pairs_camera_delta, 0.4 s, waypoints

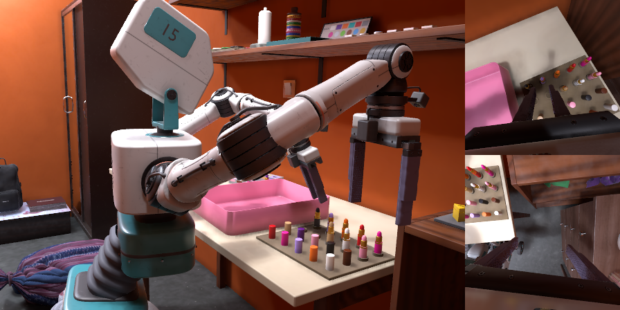R 266 94 749, -2 98 17, 30 17 -94, 128. L 262 125 1234, 38 88 27, 27 17 -95, 35. Base. Camera 463, 2 -98 -17

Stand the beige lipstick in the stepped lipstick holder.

R: position x=+0 y=+0 z=+0 | L: position x=+22 y=+42 z=-64 rotation rx=-0.1 ry=+3.3 rz=+0.1 | base forward=+0 left=+0 turn_left=+0.0
